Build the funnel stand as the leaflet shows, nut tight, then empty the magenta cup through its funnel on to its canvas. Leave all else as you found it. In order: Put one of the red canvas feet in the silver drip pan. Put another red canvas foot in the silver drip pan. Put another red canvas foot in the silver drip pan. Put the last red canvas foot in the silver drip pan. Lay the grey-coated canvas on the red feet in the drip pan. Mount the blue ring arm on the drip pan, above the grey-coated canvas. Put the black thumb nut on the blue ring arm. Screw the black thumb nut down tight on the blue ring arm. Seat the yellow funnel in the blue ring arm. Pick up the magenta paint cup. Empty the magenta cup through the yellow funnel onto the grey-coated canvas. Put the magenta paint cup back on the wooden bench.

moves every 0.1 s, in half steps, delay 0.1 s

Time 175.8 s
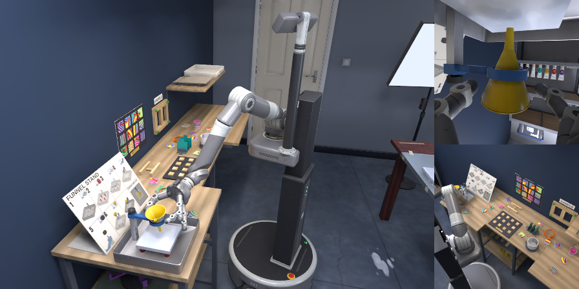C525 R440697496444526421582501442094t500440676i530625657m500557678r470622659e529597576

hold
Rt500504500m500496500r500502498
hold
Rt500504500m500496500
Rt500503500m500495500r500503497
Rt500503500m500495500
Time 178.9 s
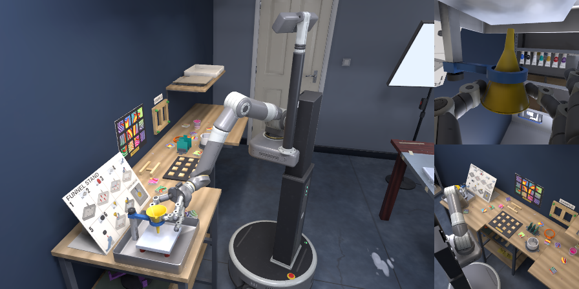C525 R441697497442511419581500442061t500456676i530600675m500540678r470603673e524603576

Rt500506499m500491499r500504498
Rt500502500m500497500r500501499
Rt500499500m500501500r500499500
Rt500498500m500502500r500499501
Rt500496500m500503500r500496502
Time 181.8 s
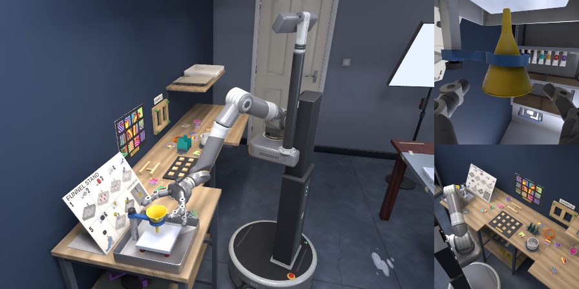C525 R441690497442511419581500442124t500425676i530625657m500573678r470624657e526599577

R500470500
R500480500
R500490500498500500500
hold
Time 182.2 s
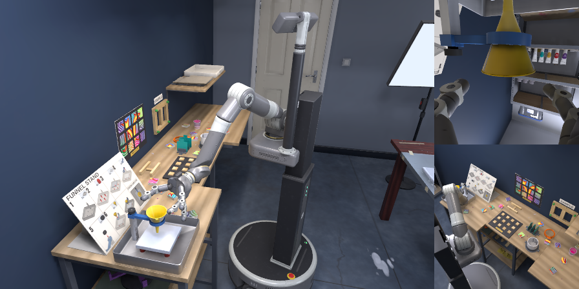C525 R441684497442511419581500442124t500425676i530625657m500573678r470624657e528594579

hold
R501490506502500498500t500504499m500495500
R505482516505502494500t500512499m500488500
R511472539501504490500t500511500m500487500e521458518
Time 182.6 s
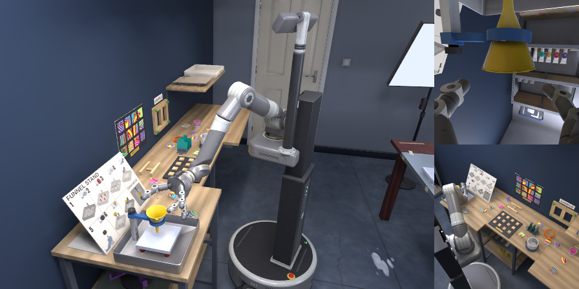C525 R441683498442512419581499442119t500427676i530625657m500570678r470624657e528593580

R515470564493510487500t500508500m500487500
R514472596481516484500t500505500m500494500
R513480622471520483500t500505500m500494500
R514492638465524483500t500507500m500497500
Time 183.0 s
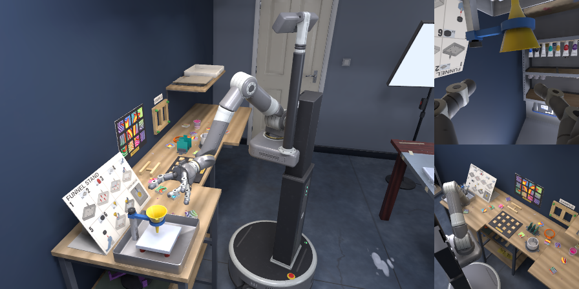C525 R444677515436512424575485435097t500437676i530625657m500557678r470624657e531583587

R513502646459526484500t500499500i500500501m500494500
R513510648457526486500t500508500i500496504m500481498r500496503e449512558
R507514647457526484500t500503500i500500501m500500501r500501500
R499514644457528484500t500504500m500505501
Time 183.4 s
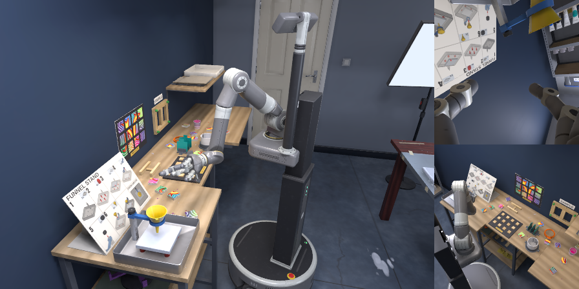C525 R446677548423501436557455431079t500442676i530623658m500544677r470623658e523580600

R485512643457530486500r500502499
R471514644455528486500
R462514641455528486500i500501499
R457512643457528484500e469520582
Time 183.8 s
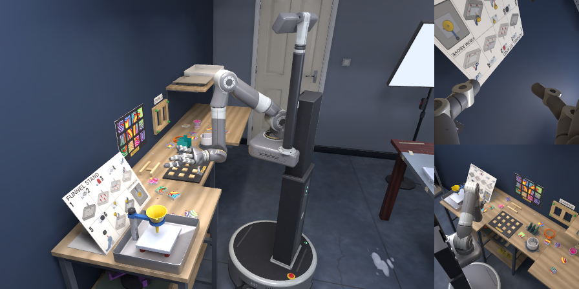C525 R442680580411494456535427441086t500444676i530623658m500553679r470625657e511585618

R458510641461526485500
R466510642463526487500i500502498
R471510644463526487500
R479510647465524487500
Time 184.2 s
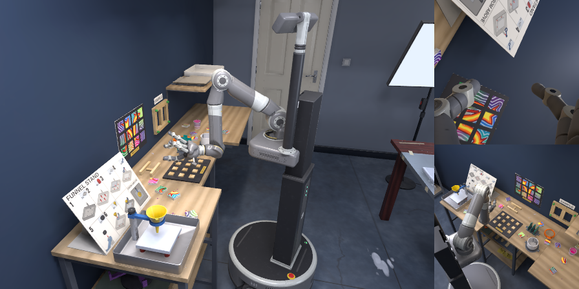C525 R433682612403494477515409461086t500444676i530623659m500553678r470624657e506588636

R489508646465524487500e512488565
R499508646465524487500i500503497e519484560
R505506645467522489500
R513506648469522491500
